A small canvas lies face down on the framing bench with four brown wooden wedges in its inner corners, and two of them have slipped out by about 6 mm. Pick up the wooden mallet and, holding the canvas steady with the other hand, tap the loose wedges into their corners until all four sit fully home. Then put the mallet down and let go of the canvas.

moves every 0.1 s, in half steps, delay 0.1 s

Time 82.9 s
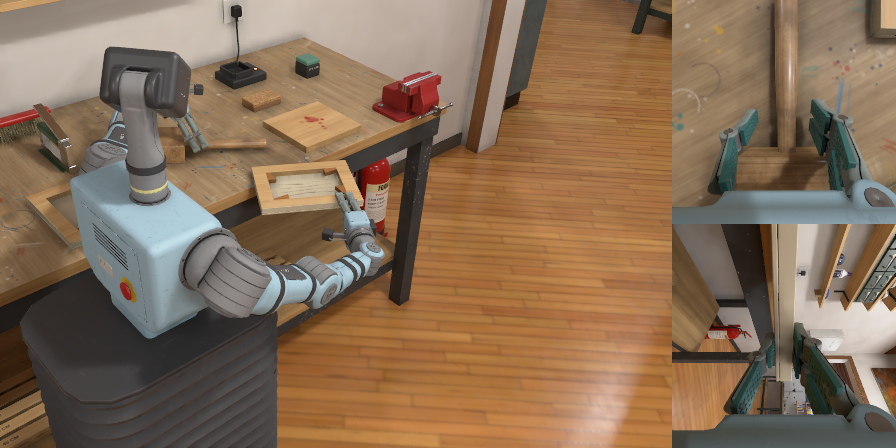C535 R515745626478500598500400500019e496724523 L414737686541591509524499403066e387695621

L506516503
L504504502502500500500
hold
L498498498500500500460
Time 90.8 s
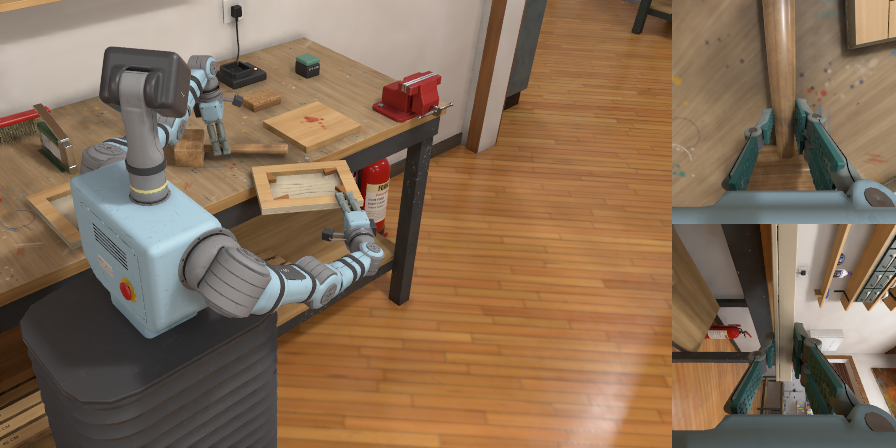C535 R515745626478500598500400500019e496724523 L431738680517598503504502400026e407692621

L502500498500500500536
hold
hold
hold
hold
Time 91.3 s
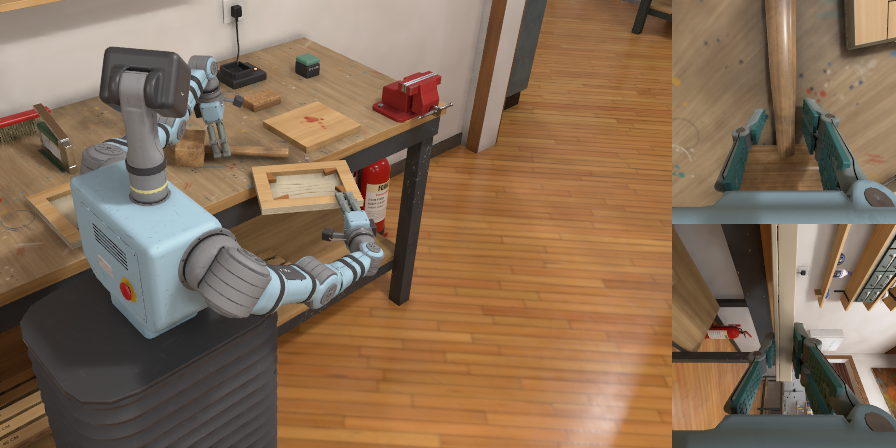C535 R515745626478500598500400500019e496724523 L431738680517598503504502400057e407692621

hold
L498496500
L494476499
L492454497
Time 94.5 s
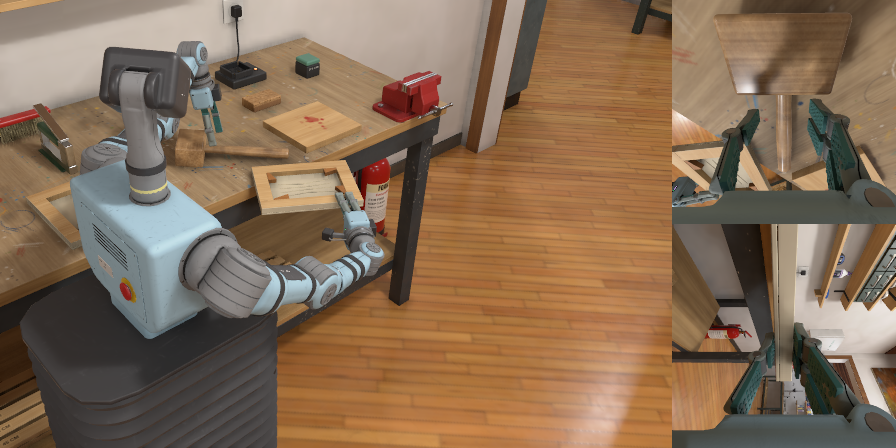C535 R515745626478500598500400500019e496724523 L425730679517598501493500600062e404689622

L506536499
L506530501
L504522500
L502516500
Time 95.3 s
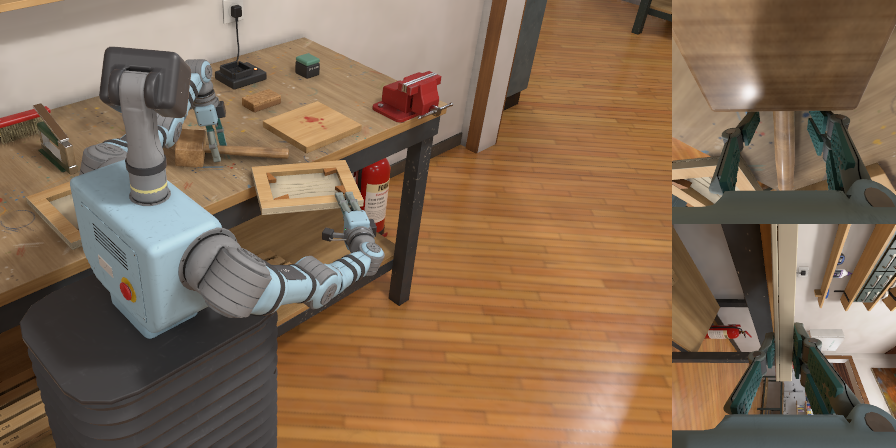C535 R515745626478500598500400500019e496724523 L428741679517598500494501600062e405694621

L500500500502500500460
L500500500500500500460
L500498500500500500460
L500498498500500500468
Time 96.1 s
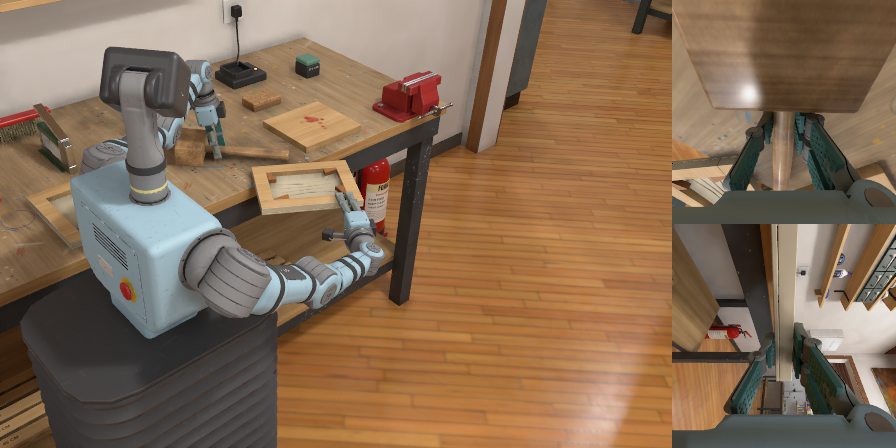C535 R515745626478500598500400500019e496724523 L428741680517598501494500600024e404694621

L498458498
L498448498
L506446499502500498500
L539448506509502487500
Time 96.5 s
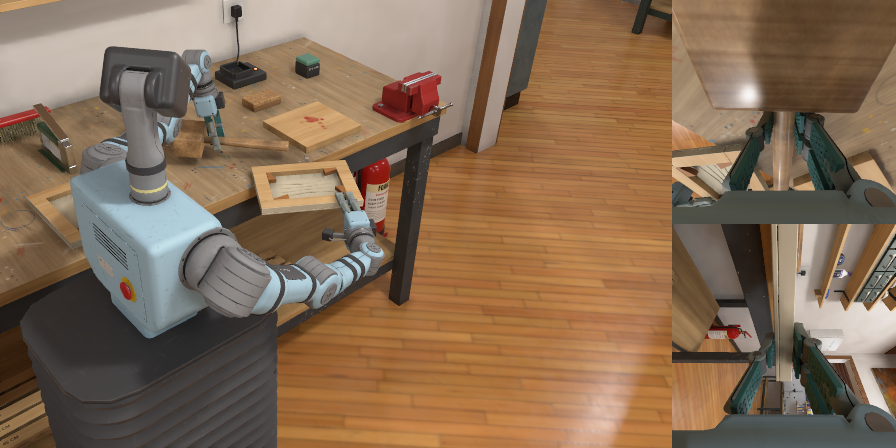C535 R515745626478500598500400500019e496724523 L428733680518598501494500600024e405691621

L576452511516504478500
L592454512517504474500
L596452511519504470500
L595450507518504468500
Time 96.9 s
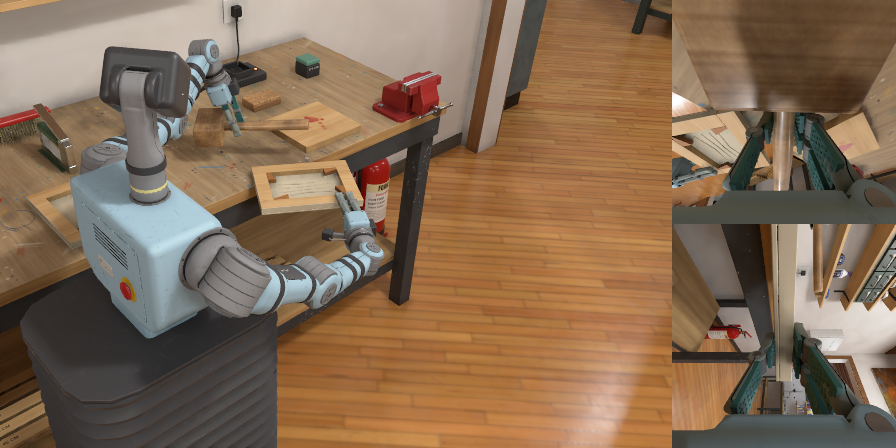C535 R515745626478500598500400500019e496724523 L444723683534593511495490599024e408688621

L593450501518502468500
L594452495518502468500
L594454493516504468500
L595456489516504468500
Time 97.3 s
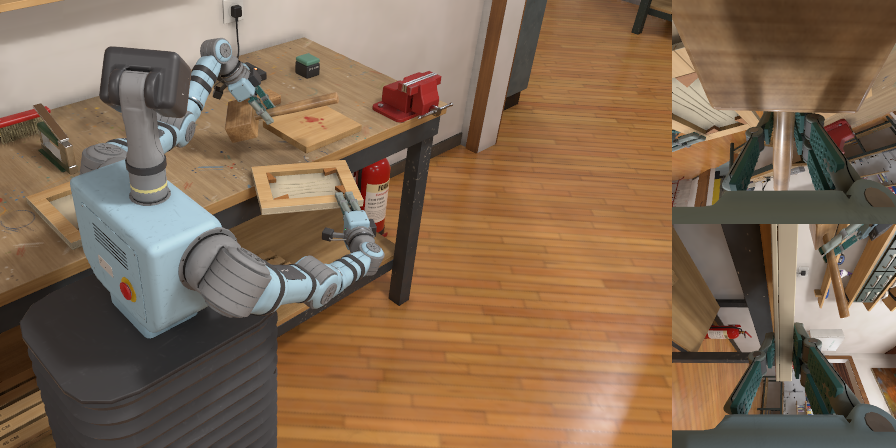C535 R515745626478500598500400500019e496724523 L465713683555580522493478597024e413692620

L595458485516500466500
L596464481514498464500
L596470479514498462500
L600480475516496460500
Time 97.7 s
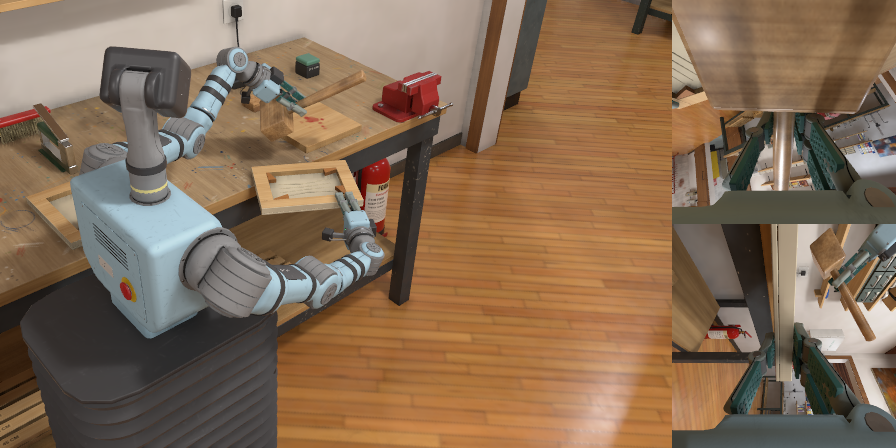C535 R515745626478500598500400500019e496724523 L486705681573561530486469594024e418697617

L596494473517492458500
L583512472517486458500
L565526472516484462500
L534518482509490477500
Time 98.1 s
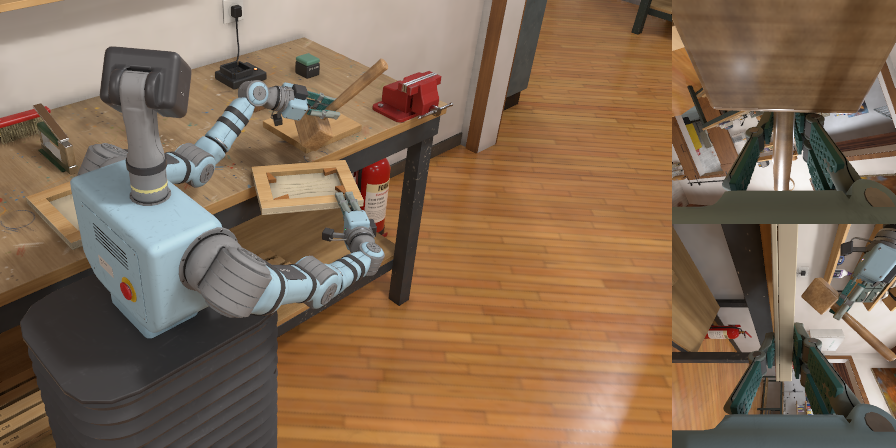C535 R515745626478500598500400500019e496724523 L506706676585532543469464588024e424711609

L509506491
hold
hold
hold
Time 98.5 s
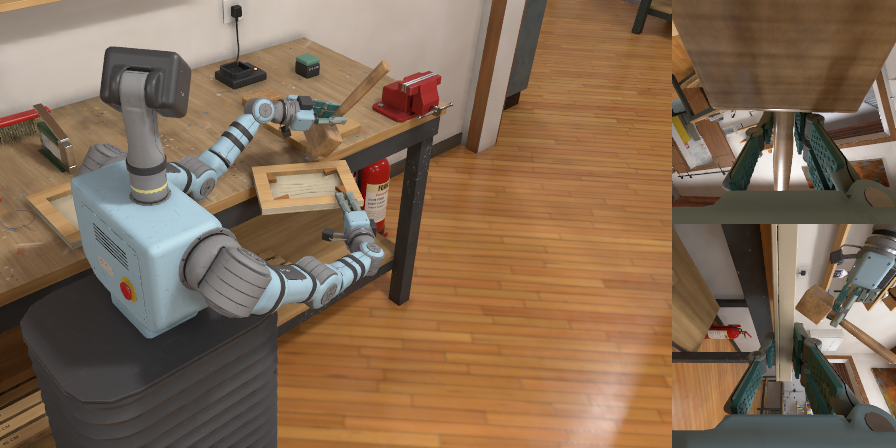C535 R515745626478500598500400500019e496724523 L509708674585525546464464586024e425718605

hold
L498498498504496496500
L498498496505492489500
L497498494
L505504475496502498500
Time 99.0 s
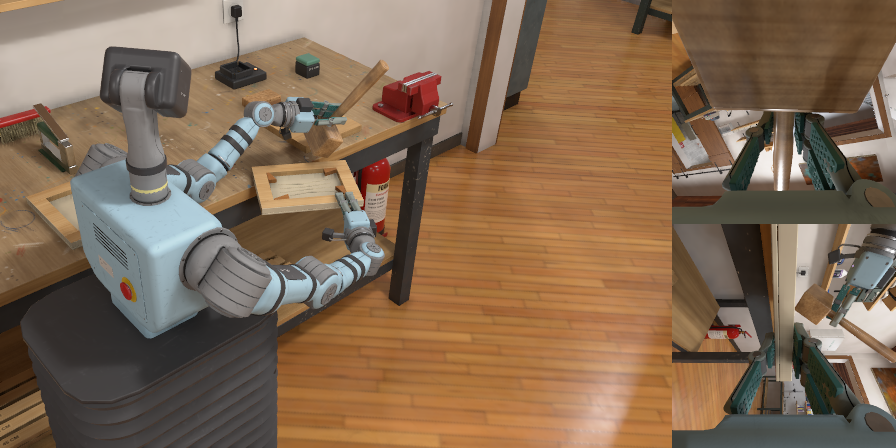C535 R515745626478500598500400500019e496724523 L509709674585520549460464584024e425720603

L542538374476526503500
L566560303462542504500
L517508454494510499500
L454448644530474497500
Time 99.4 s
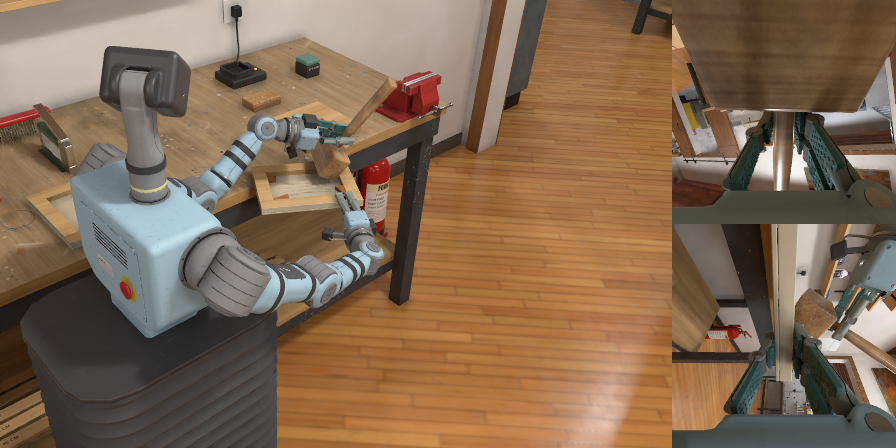C535 R515745626478500598500400500019e496724523 L516716652590527534472478593024e427728595

L444452647524474497500
R494498505 L475486543506490501500
L537534383480518502500
L569556297464538504500
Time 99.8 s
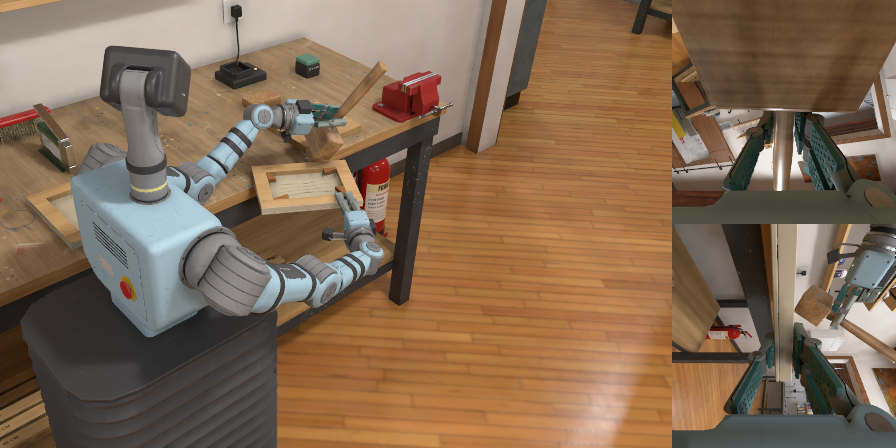C535 R515745627478501598500400501019e496724523 L509710673586521546462467586024e424721603

L519504452494510501500
R500496496 L452446646530474497500
L441452652524472495500
L473488543506490499500
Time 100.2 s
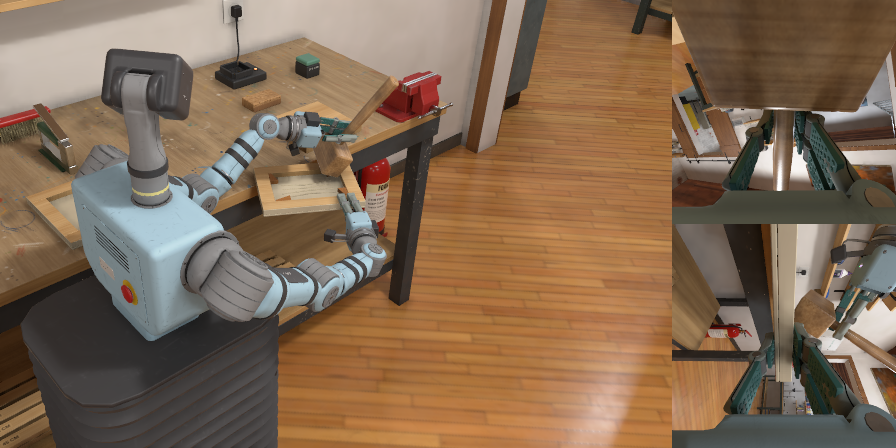C535 R516745625478501598499400500019e496724523 L513711665588522542466469589024e426723601

R500496496 L537534383480520502500
L571554295464538504500
R505496489 L519504452494508501500
L452448646530474497500
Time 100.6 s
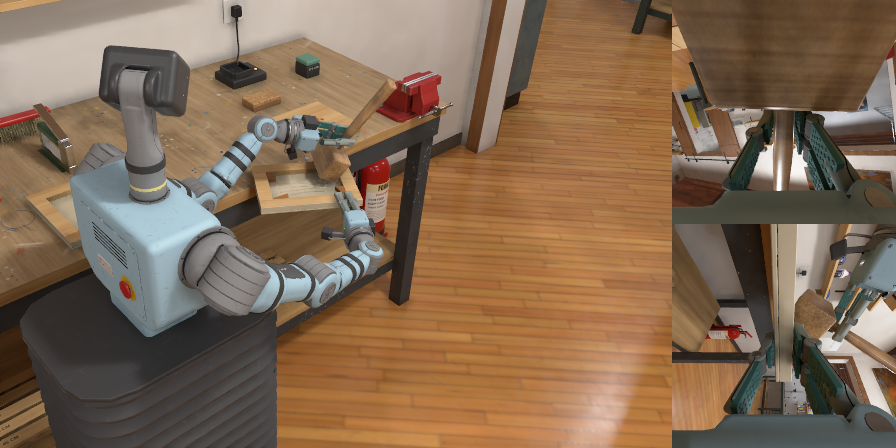C535 R515745626478501598500400501019e496724523 L516716651590527533473478594024e427729594

L441452652524474497500
R493498507 L471486548506490499500
L537534383480518502500
L571554295464538504500
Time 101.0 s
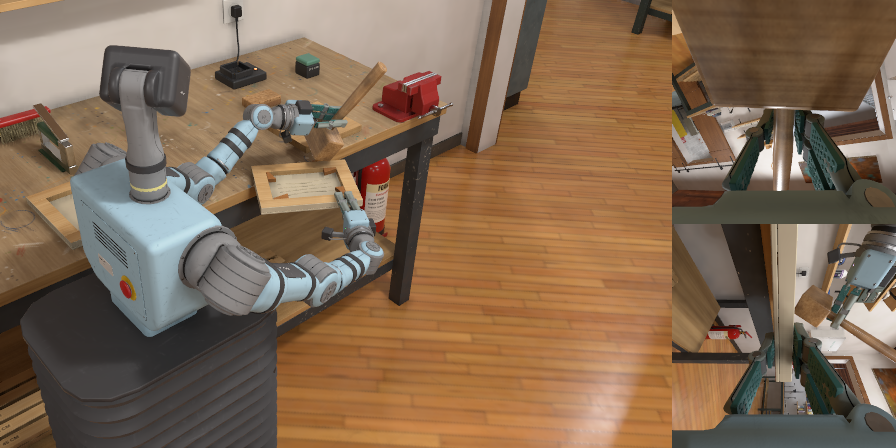C535 R514745627478501597500400501019e496724523 L510711669587522544464469588024e425725599

R503496490 L520506445494510501500
L452448648530474497500
L443454653524472495500
R493500507 L465482564
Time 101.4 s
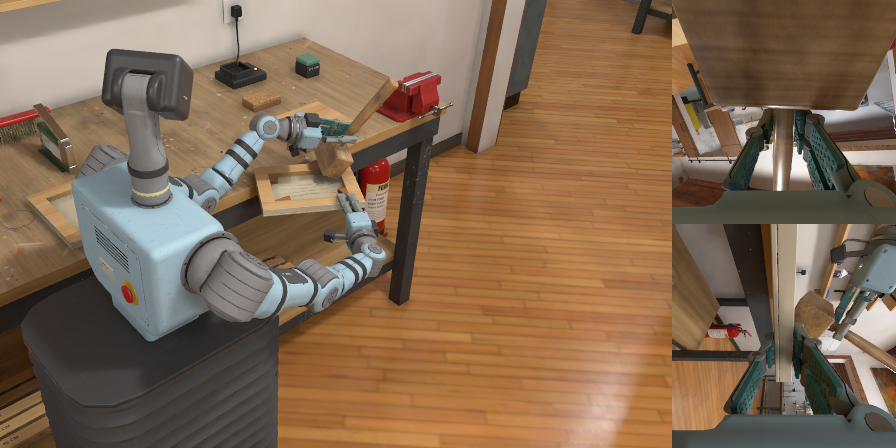C535 R516745625478500598499400500019e496724523 L514711664588522541466469589024e425723600

hold
L505490487
R503496492
L498496500
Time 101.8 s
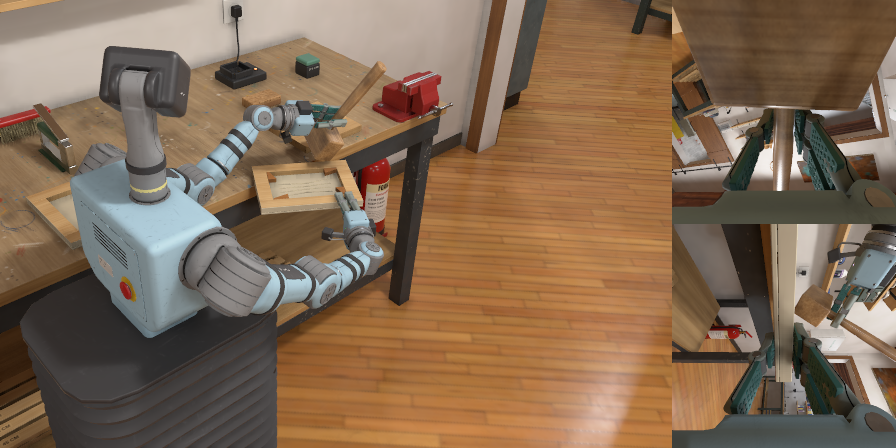C535 R515745626478501598500400500019e496724523 L509709672585520548461466585024e424721602

hold
L496498500
L498496496
L498496496
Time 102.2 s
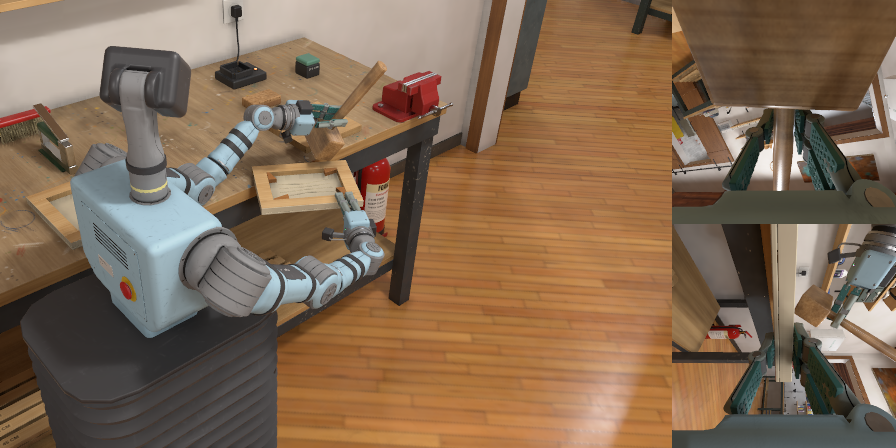C535 R515745626478500598500400500019e496724523 L509709673586521548461466585024e424721603

hold
hold
L498496504500498502500
L505500487494502505500
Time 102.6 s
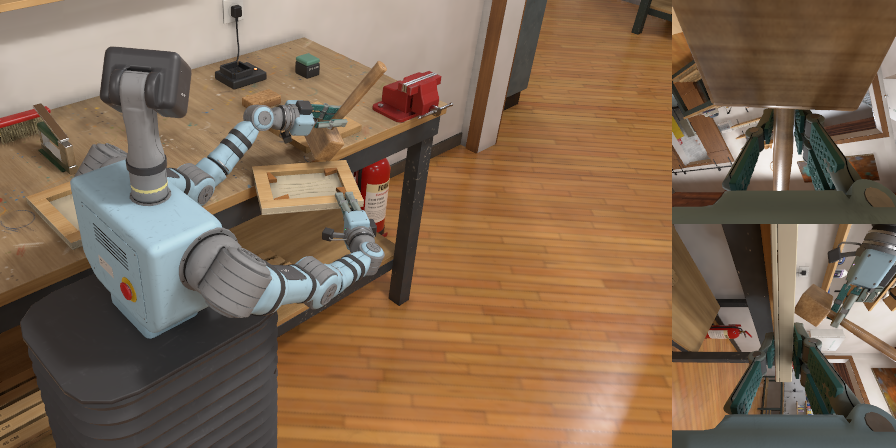C535 R515745626478500598500400500019e496724523 L509709672585521548461466585024e424722603

L542536376475526507500
L565562295460542505500
L515508452492510499500
L454448644530476497500
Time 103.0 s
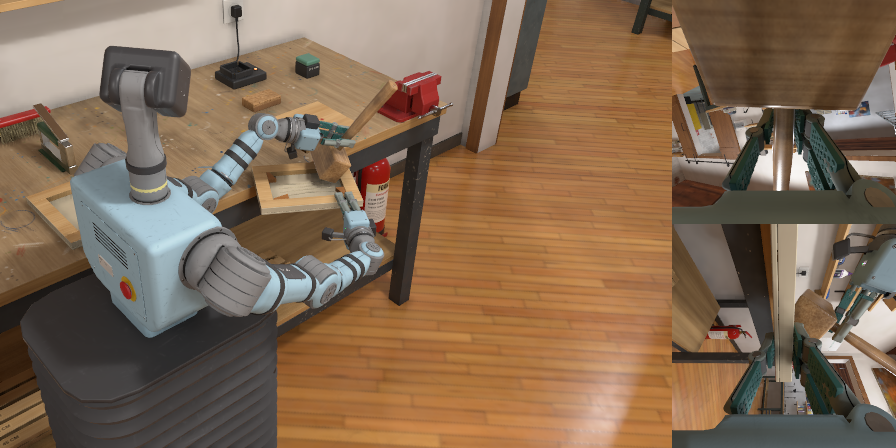C535 R515745626478501598500400501019e496724523 L516717650590530531474480594025e428728594

L447450651526474495500
R494498505 L469480564512484499500
L493492505504492500500
hold
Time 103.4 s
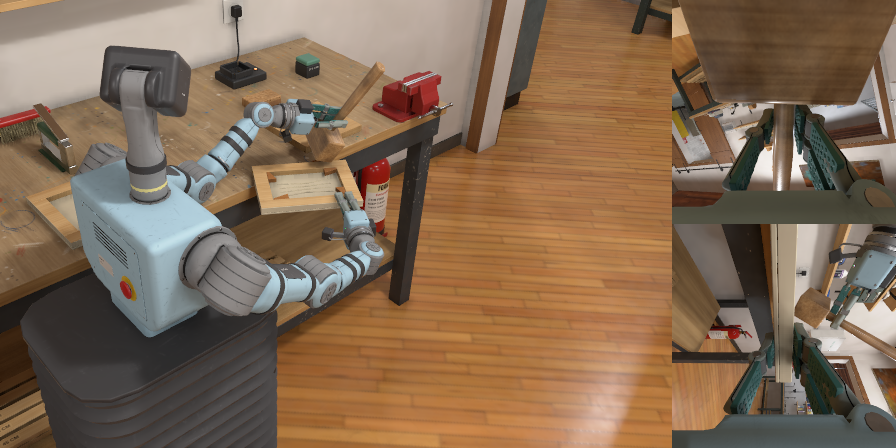C535 R515745627478501598500400501019e496724523 L509710673586524546463467587024e425720603

L501494492
hold
L494494503498498498500
L488468501483490494500
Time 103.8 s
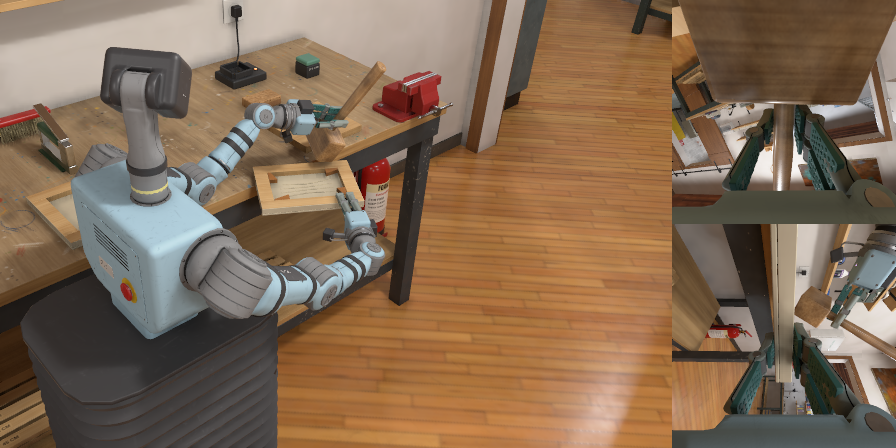C535 R515745626478501598499400501019e496724523 L510709672585523547462467586024e425721603

L482440498469480489500
L479442496464474488500
L481458496464472486500
L485474496464472484500
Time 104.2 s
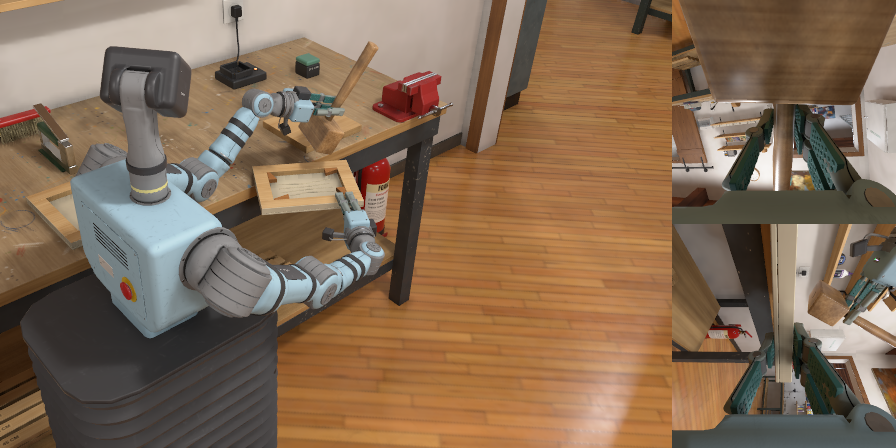C535 R515745626478501598499400501019e496724523 L506701672580528553449487585024e427718604

L487486493464474484500
L489498491464474486500
L491504489466472486500
L492508487466472484500
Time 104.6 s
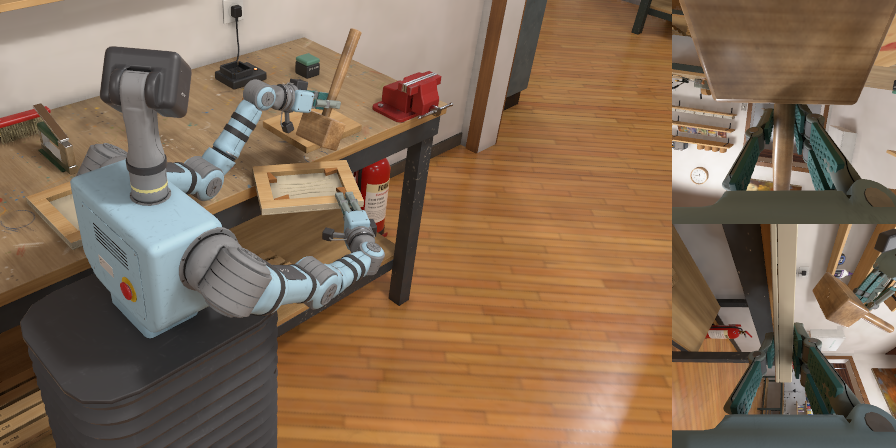C535 R515745626478501598500400501019e496724523 L503698671572535560432518571024e430716603

L494514485464472484500
L496520482464470486500
L498526478464470486500
L499530476464472486500
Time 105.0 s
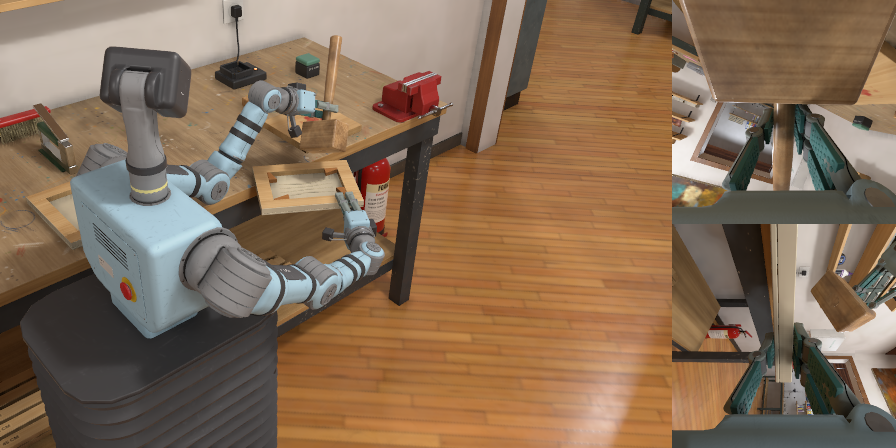C535 R515745626478501598499400501019e496724523 L502702668563544564423543546024e434717599

L499534474464470486500
L501536470464468488500
L500540468464468488500
L502542464466468488500
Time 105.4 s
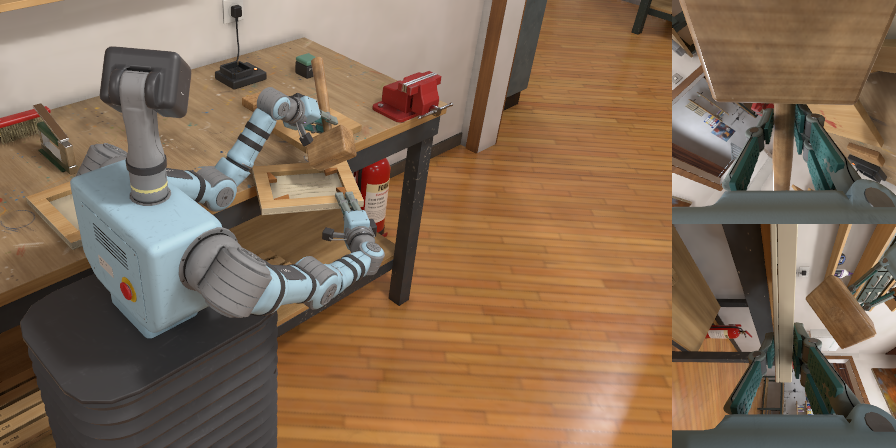C535 R515745626478501598499400501019e496724523 L502710663554554565422561514024e438718594

L502542464469470489500
L501524476481484494500
hold
hold
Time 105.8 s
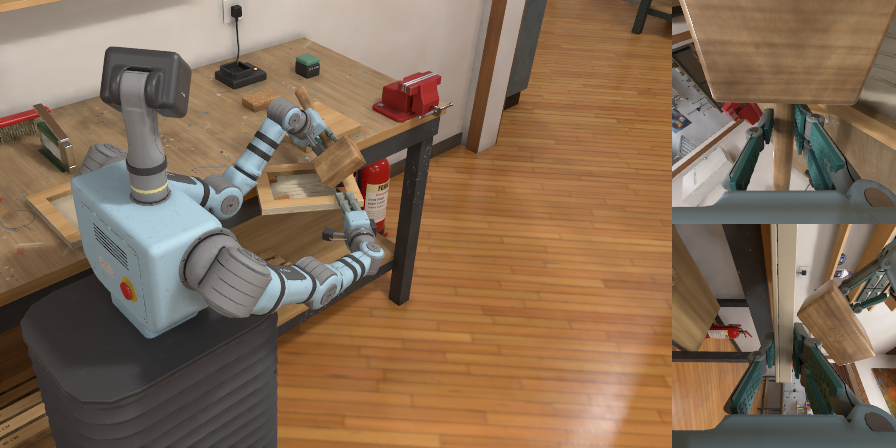C535 R515745626478501598499400501019e496724523 L503719656545564562427566485024e442720589

L498496500498500498500
hold
hold
hold
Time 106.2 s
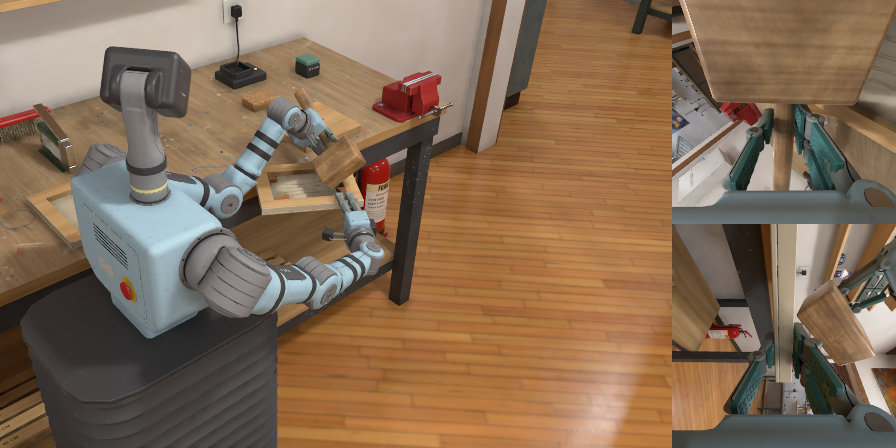C535 R515745626478501598499400501019e496724523 L503719656545565561427567484024e442719590

hold
L500494496
L501494494
hold
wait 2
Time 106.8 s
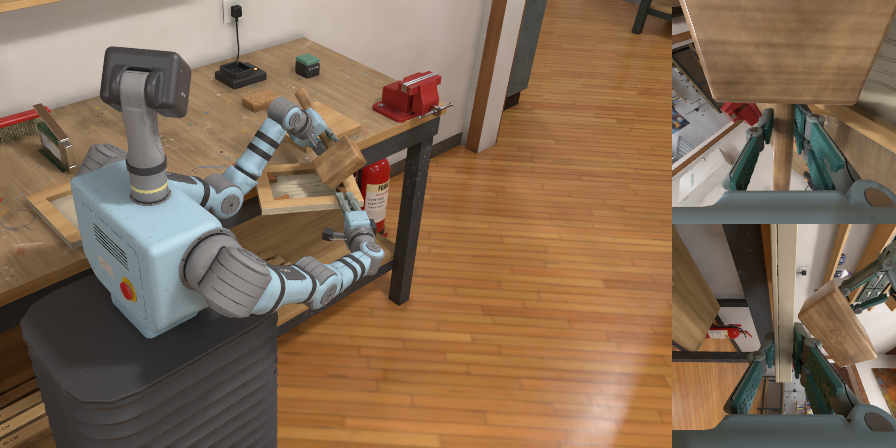C535 R515745626478501598499400501019e496724523 L503718656545564561427567484024e442719589

L492496497498496502500
L473500491497500508500
L404530471490530535500
L358552458486552552500
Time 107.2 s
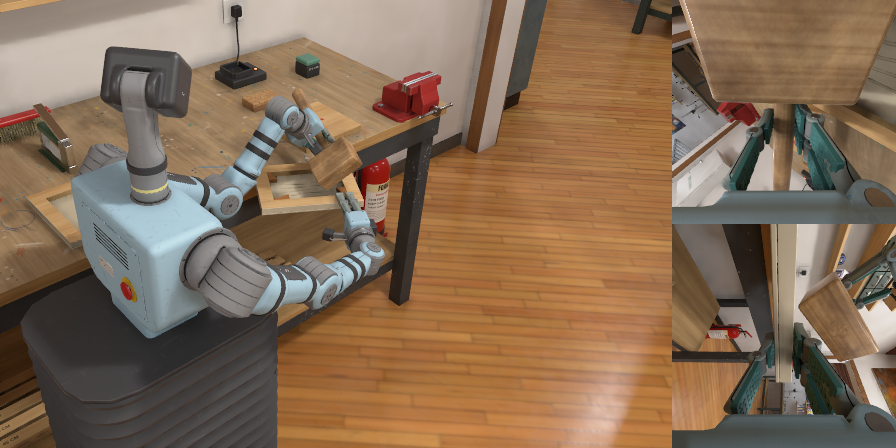C535 R515745626478501598500400500019e496724523 L498719654543568559422561485024e442720589

L469510493495510511500
L605460536506454463500
L612456525510458465500
L534480494507492489500
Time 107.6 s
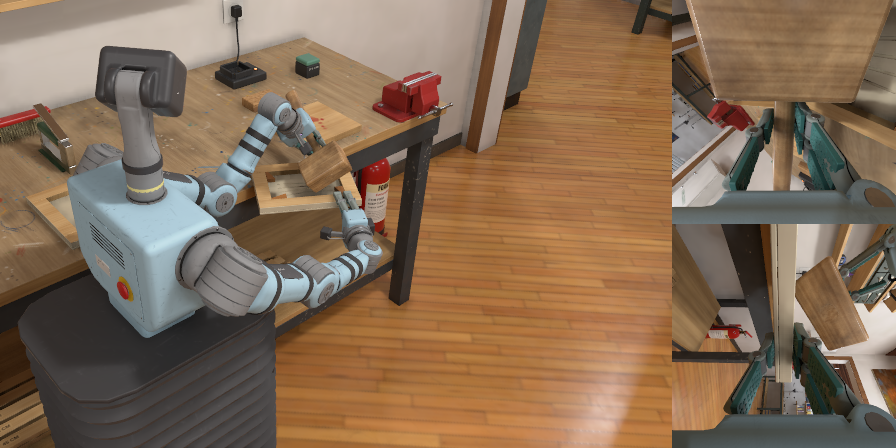C535 R515745626478501598500400501019e496724523 L500719656541568561424562480024e442718590

L416526469495534527500
L352550459487556548500
L463508496495510509500
L603462537506456465500
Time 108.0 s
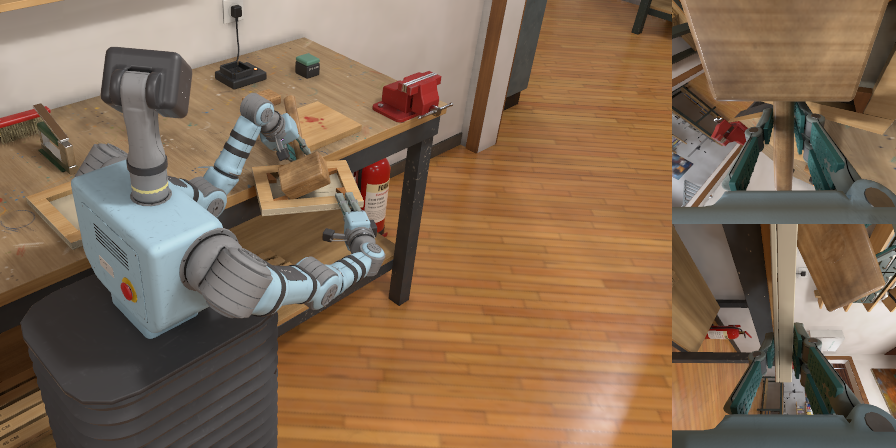C535 R514745626477500597499400500019e496724523 L483724650542576549413549497025e432725594

L616456525510460467500
L540480495507492487500
R498496496 L416524467495534525500
L348550459487554548500
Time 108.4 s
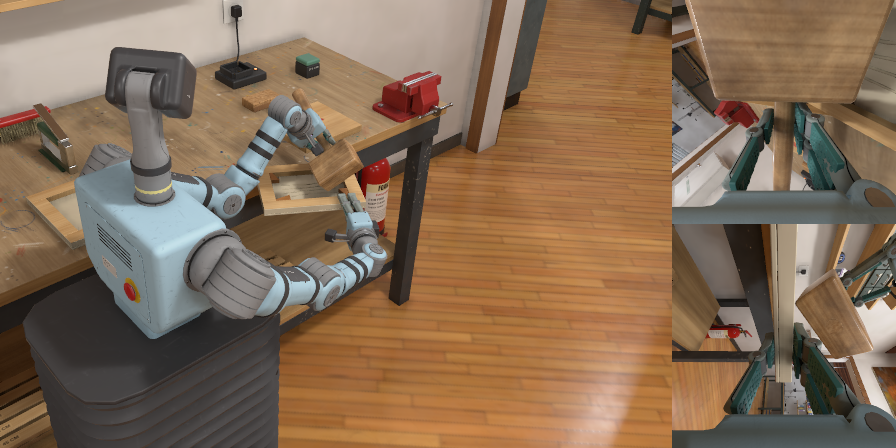C535 R517745626478500598500400500019e496724523 L498720653542570558421559486024e442719590

L466508498495508509500
R500496500 L605462538506456463500
L616456527510458465500
L540480494507492489500
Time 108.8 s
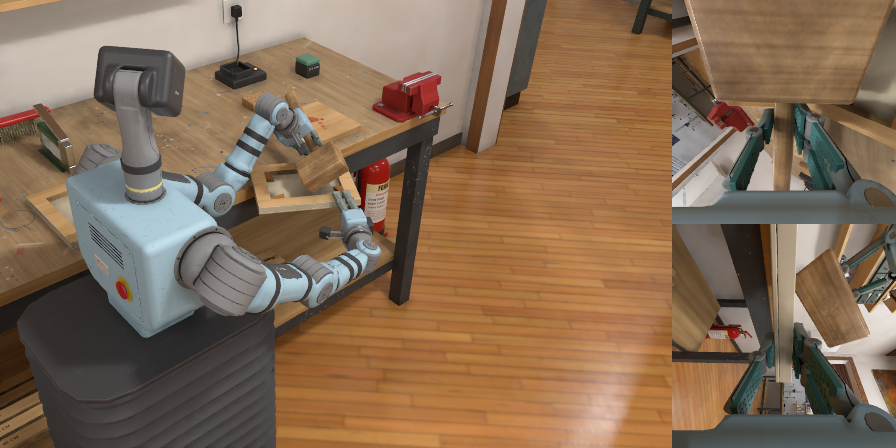C535 R515745626478501598500400501019e496724523 L499720656540569560423562481024e442719590

R498496496 L418524467495534527500
L350550459487554548500
L461510496495510509500
R500496500 L607460538506454461500
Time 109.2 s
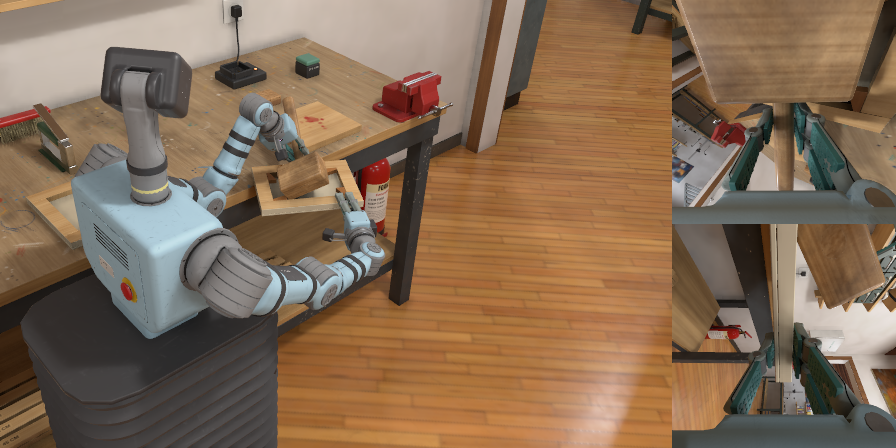C535 R514745626477500597499400500019e496724523 L482725650541577549412547499025e431725595

L618456527508458465500
R511502493 L548478497
L503488494
R488492501
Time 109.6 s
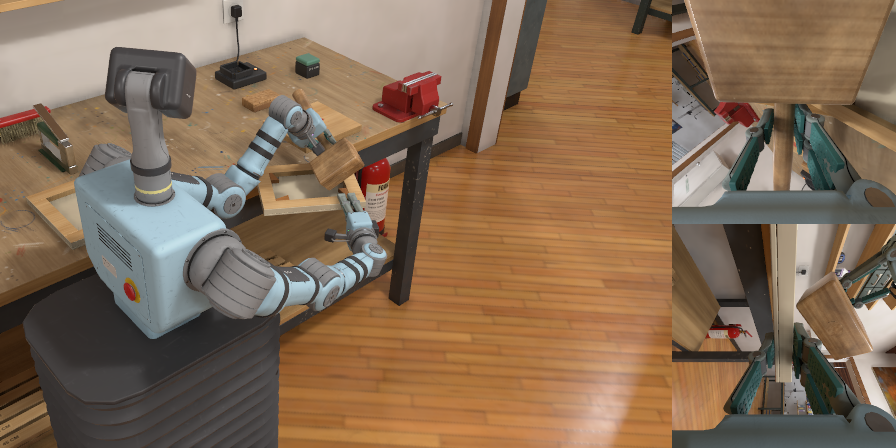C535 R517745626478500598500400500019e496724523 L501719655542568561424563483024e442719590

R492494501 L490496501500500498500
R500498498502500502500
hold
hold
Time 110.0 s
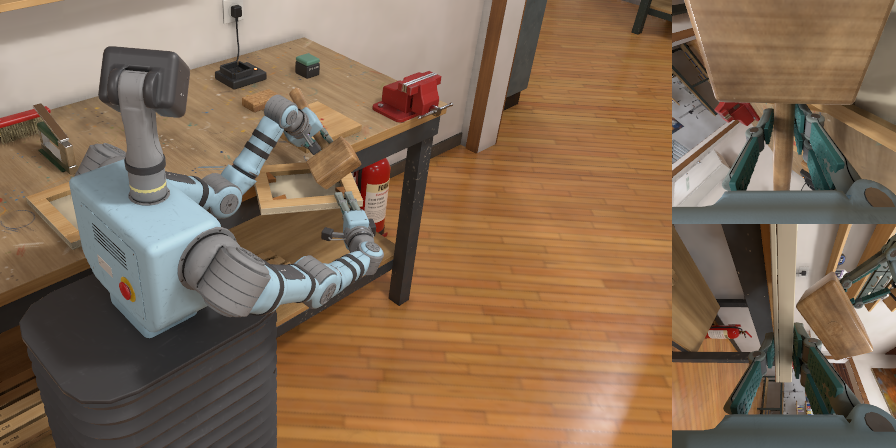C535 R515745626478500598500400500019e496724523 L500719655542567561424563483024e442719590

L498494498
hold
L487490510498510504500
R498496498502500502500 L469480530496526515500
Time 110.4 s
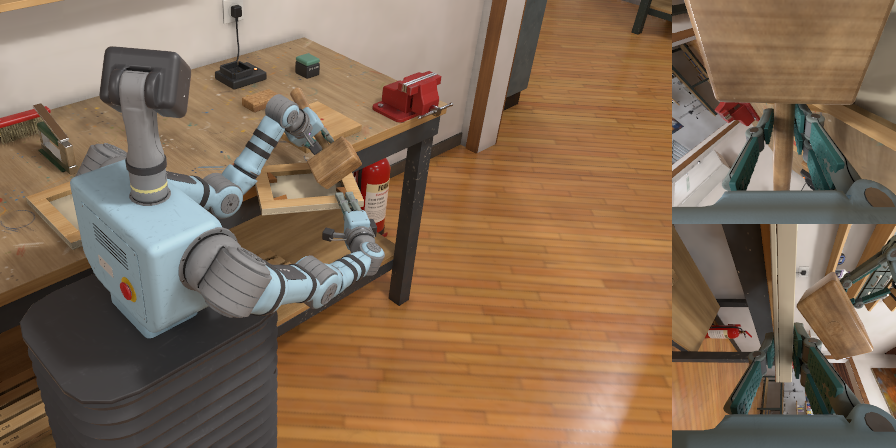C535 R515745626478500598500400500019e496724523 L500719656543568560424563483024e442719590

L449472544494538521500
L427468553495540523500
L415472552497538523500
L409476547500534520500
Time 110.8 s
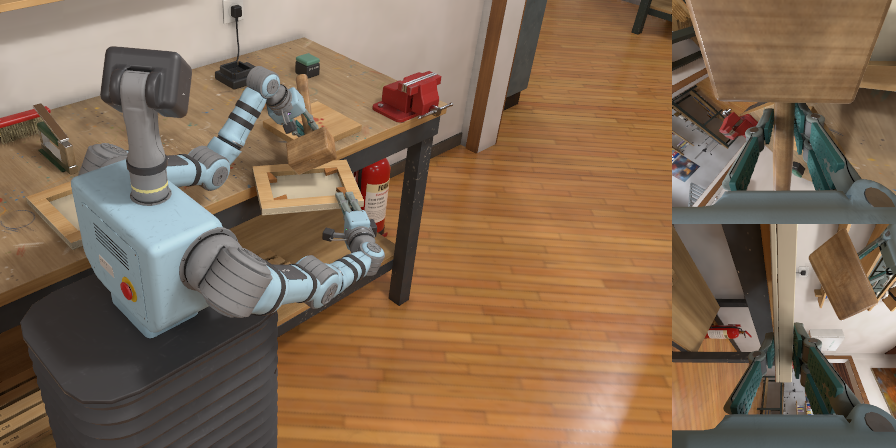C535 R515745626478500598500400500019e496724523 L487714666546577544413549505024e433710604

L406480543502530520500
L402486541500528518500
L400492540500526516500
L397498536502524516500
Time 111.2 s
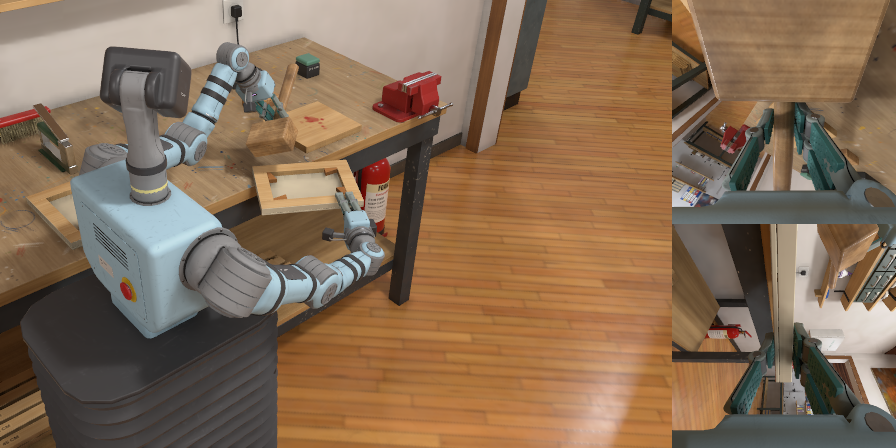C535 R515745626478500598500400500019e496724523 L467711675544584532411536527024e419701615

L397502532502522516500
L396504528500520516500
L396508524500518514500
L398512522502516514500
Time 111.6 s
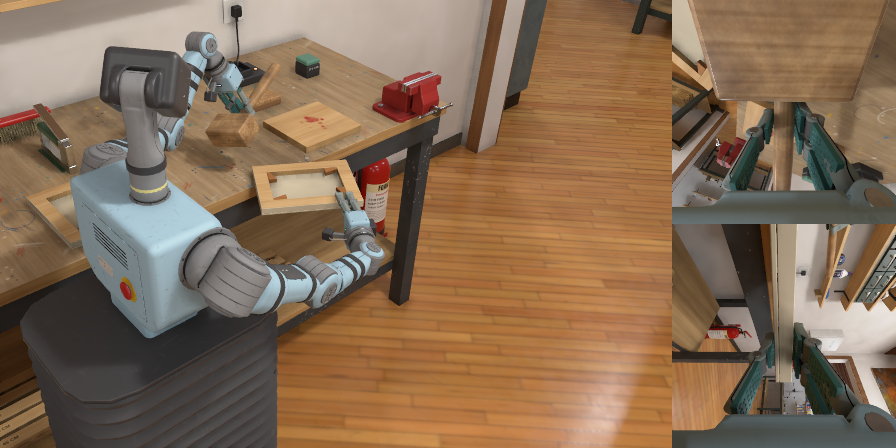C535 R515745626478500598500400500019e496723523 L444712683540588525414526544024e406695620

L395514518502516516500
L397516512500514516500
L394520508500514516500
L396522506498512516500
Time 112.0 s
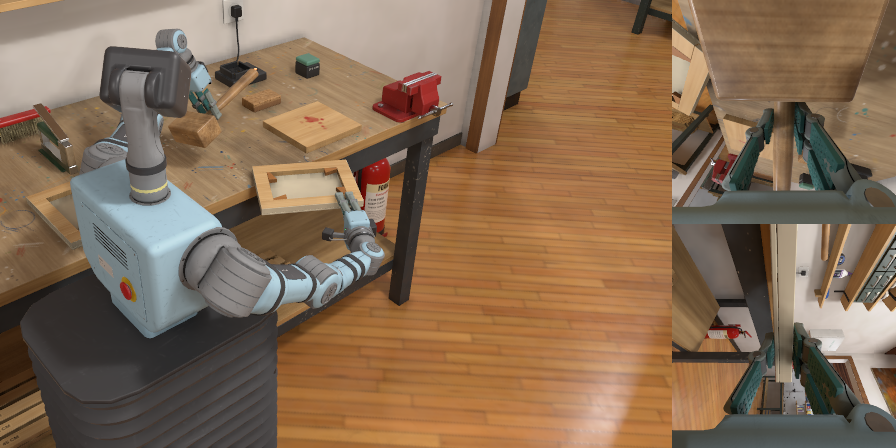C535 R515745626478500598500400500019e496724523 L421717687533592521419517556024e394692622

L398524502498512516500
L395524496498512516500
L396524492496512517500
L396524488496512519500
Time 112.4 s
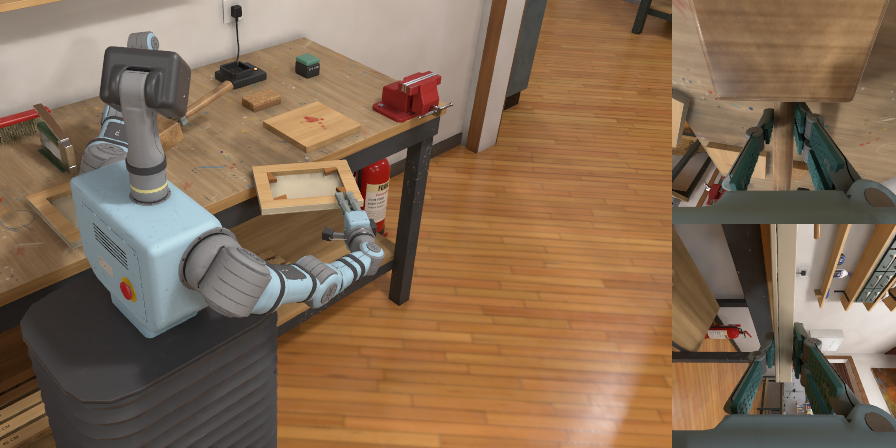C535 R515745626478500598500400500019e496723523 L398723687526595516424510564024e383690622

L397524484496512519500
L397524480494512519500
L401522475492510519500
L400522471492510519500
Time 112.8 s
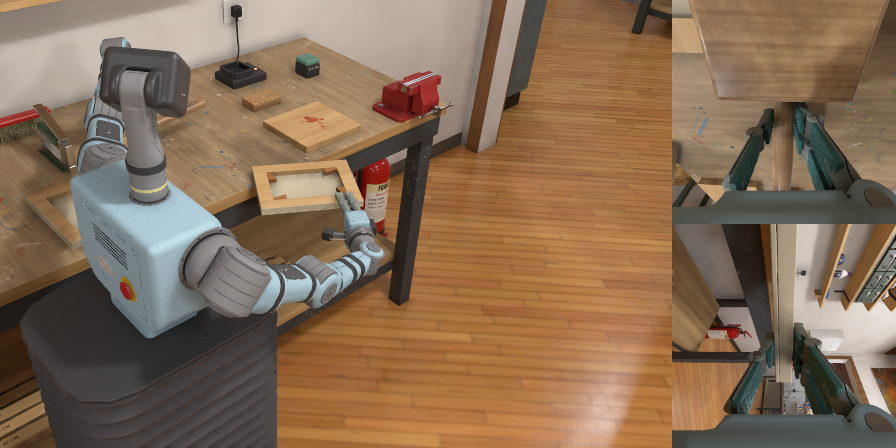C535 R515745626478500598499400500019e496723523 L375729684516598510431503572024e375688620

L421524475494508517500
L462526486495504511500
L495528494
L506528497
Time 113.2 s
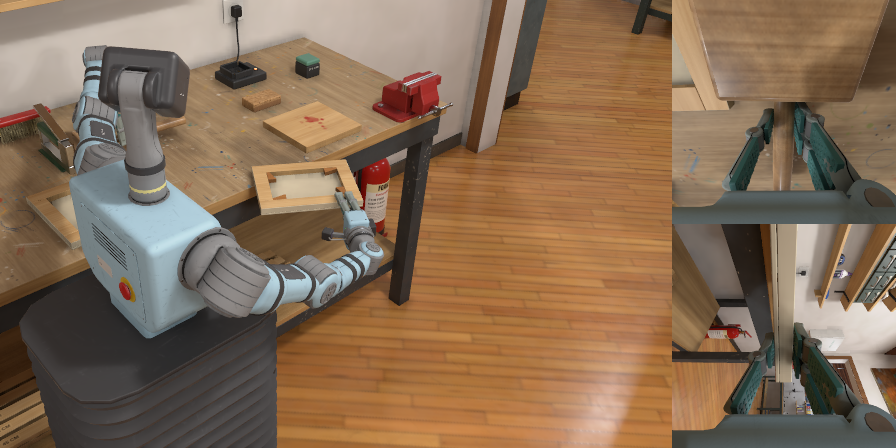C535 R515745626478500598499400500019e496723523 L362735680508599506435501576024e369688618

L504520498
L500506498
hold
hold
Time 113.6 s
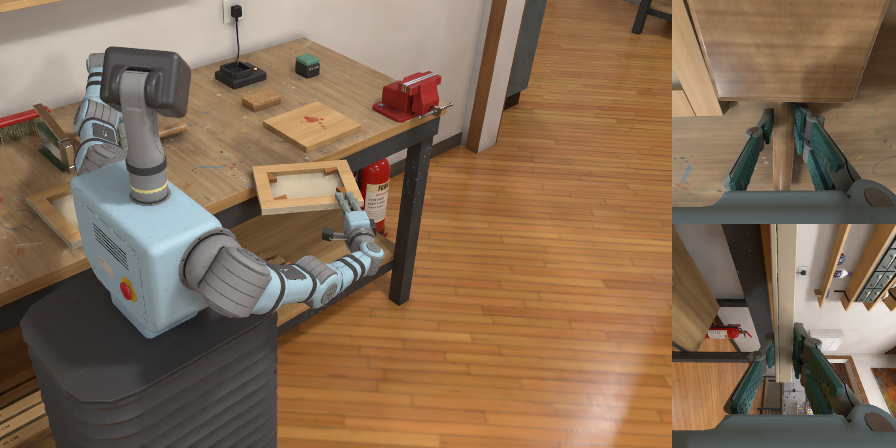C535 R515745626478500598499400500019e496723523 L362739680507600506435500576024e369691618

hold
L502500496500500500540
L500500496500500500540
L500500498500500500540
L502500498
